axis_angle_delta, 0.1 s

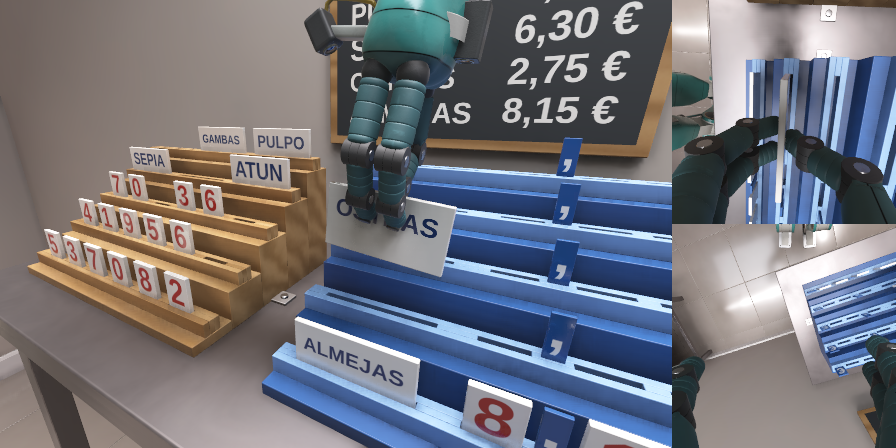R 422 -121 417, 0 0 -100, 0 100 0, 126, tips 0 -75 146, 12 74 147, -12 74 147. L 372 208 155, -9 8 -99, 96 28 -7, 0, tips 0 7 145, 12 -9 146, -12 -9 146. Base. Head 45 19. Camera 174 66 220, 67 67 -32, 71 -71 0

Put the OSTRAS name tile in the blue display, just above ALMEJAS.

right position: 0.0 0.0 0.0
left position: 0.0 0.1 -1.4; thumb: 0.0 -2.9 -1.9; index: 0.0 2.3 -1.3; middle: 0.0 2.4 -1.3
base: 0.0 0.0 0.0
